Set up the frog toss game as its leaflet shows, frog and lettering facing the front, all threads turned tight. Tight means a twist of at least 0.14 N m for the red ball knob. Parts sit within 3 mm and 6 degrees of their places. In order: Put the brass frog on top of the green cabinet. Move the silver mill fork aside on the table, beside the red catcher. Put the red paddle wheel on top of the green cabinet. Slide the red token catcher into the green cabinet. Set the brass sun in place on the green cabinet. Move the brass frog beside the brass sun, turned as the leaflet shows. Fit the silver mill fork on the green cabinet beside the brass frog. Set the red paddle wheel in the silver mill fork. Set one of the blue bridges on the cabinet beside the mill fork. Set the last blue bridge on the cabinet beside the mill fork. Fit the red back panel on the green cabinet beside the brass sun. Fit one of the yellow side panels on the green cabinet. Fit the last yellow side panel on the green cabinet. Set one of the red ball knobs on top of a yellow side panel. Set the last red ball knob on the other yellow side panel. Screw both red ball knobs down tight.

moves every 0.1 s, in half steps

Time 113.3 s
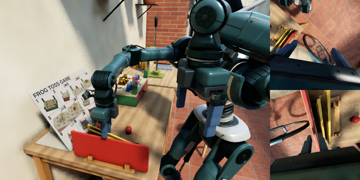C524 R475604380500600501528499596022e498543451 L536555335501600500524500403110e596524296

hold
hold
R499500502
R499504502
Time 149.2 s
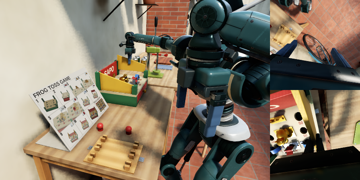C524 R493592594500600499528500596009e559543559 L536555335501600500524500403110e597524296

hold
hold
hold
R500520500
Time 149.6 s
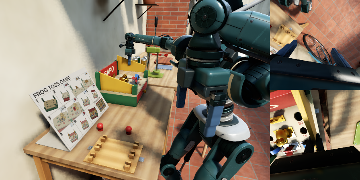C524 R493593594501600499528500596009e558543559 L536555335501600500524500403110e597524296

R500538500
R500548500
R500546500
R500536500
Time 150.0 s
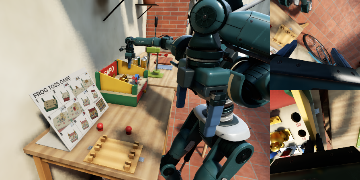C524 R493602594501600500528500596009e559543559 L536554335501600500524500403110e597524296

R500524500
R498512499
hold
hold
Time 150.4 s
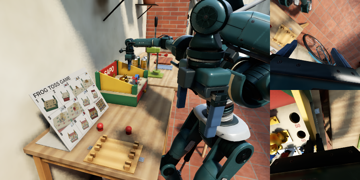C524 R493604594501600500528500596009e558543559 L537555334500600500524500403110e597524296

R499506502500500500510
R499502502502500501518
R499498502
hold
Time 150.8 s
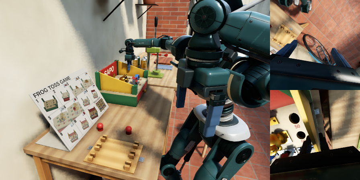C524 R493604594501600501527499596027e559543559 L536555335501600500524500403110e597524296

hold
R500496500500500500527
R502480501
R501458498
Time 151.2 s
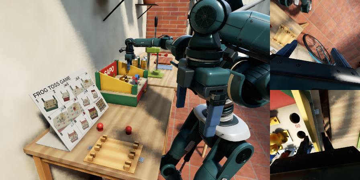C524 R493603594500600501527499596040e559543559 L536554335501600500524500403110e597524296

R500430493500498500500
R496416479500494500500
R487438441500482500500
R480472399501470498500
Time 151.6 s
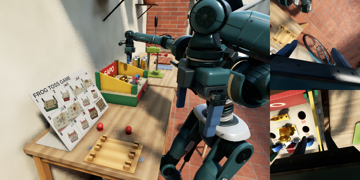C524 R492588589500600501522499598054e560542559 L536554335501600500524500403110e597524296

R477494378499466497500
R476500375498464499500e496506502
R474502374498464499500
R474502374500464500500
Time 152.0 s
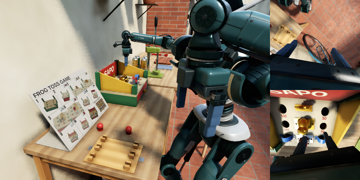C524 R486587563500600501497499600054e560543559 L536554335501600500524499403110e597524296

R475504372498464499500
R476502375498464499500
R475502377498464499500
R475502377498464499500
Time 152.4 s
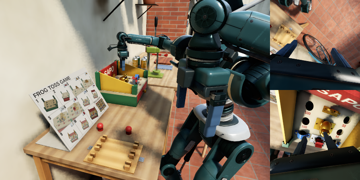C524 R480588537501600501471499596054e551543558 L536555335501600500524499403110e597524296

R475502377498464499500
R477502378500466500500
R475508377500466500500
R476518379497466501500e421502461 Le500500500
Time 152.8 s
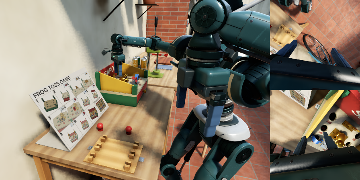C524 R475588515501600501450499587054e535544552 L536555335501600500524499403110e597524296

R475536384497466501500
R477550389500468500500
R477560392500468500500
R476558391497468501500
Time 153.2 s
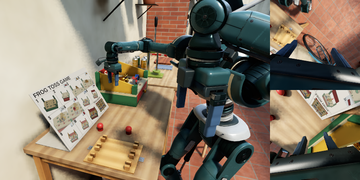C524 R469598488501600501429500570054e520547542 L536555335501600500524499403110e597524296

R476560391497468501500
R477560392500470500500
R477560392500470500500
R476558391499470502500e444522412
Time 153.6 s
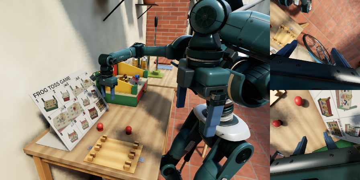C524 R464611465502600501415501553054e506553526 L536555335501600500524499403110e597524296

R476556394499470502500
R476552401499470502500
R482548419499476502500
R484542434499482502500
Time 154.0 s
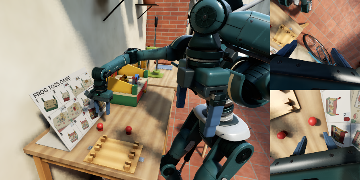C524 R459622444501600501406501534054e497558508 L536555335501600500524499403110e597524296

R490534456498488499500
R494526475500492500500
R496514491
hold
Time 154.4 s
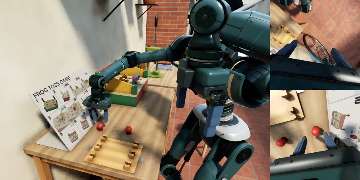C524 R458628438501600501404501528054e495560501 L536555335501600500524500403110e597524296

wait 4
R499500502
hold
hold
hold
R498514499498500499500
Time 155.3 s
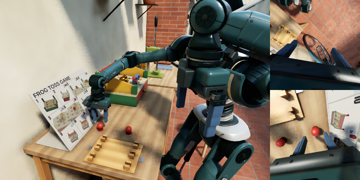C524 R458628438501600501404501528054e495560501 L536555335501600500524500403110e597524296

R498530496
R496538495
R496536495
R498530496
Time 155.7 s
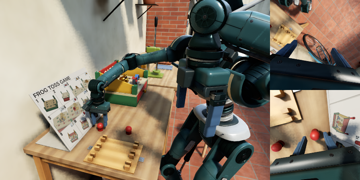C524 R457634437502600500404501528054e496564499 L536555335501600500524500403110e597524296

R497524498
hold
R500504500
R501500498
